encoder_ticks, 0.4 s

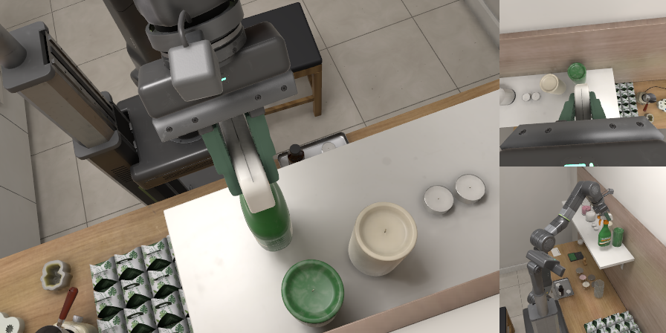R joints 63 18 32 -14 103 -159, 180 -484 753, 0 -50 -87, -100 0 0, 24. Torso joints 487. Camera 186 -637 1112, -1 41 -91, 94 -31 -15
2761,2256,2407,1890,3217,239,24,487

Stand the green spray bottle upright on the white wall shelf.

2759,2240,2452,1891,3189,248,18,487
